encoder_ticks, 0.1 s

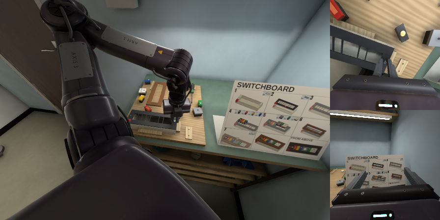R joints 14 27 19 143 -67 -29 -109, 496 -158 1146, 87 49 -7, 50 -86 11, 110. L joints -19 122 25 135 -70 22 27, 348 284 941, 0 0 -100, 83 -56 0, 14. Torso joints 655. Base. Head 50 47. Camera 104 62 1365, 43 53 -73, 77 -64 0
2209,2350,2266,3671,1282,1714,804,110,1830,3431,2329,3579,1256,2301,2351,14,655,0,0,2048,2622,2583

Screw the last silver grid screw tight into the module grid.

2209,2349,2265,3671,1282,1714,804,110,1822,3418,2342,3579,1241,2297,2672,14,655,0,0,2048,2622,2583
